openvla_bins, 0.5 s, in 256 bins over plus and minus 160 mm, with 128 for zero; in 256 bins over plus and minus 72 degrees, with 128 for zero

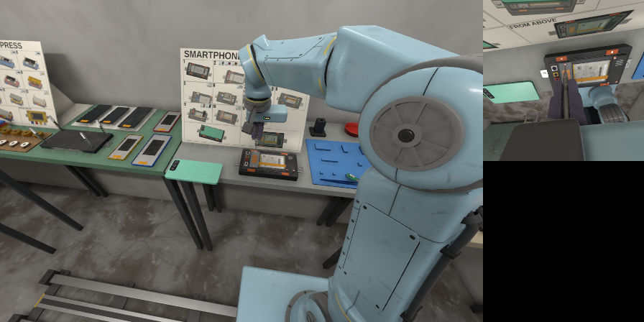R 42 -80 530, 1 69 73, 100 4 -5, 7. Base. Head 8 46. Camera 427, 0 -70 -72

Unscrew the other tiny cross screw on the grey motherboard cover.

129 126 130 128 195 197 0 128 128 128 128 128
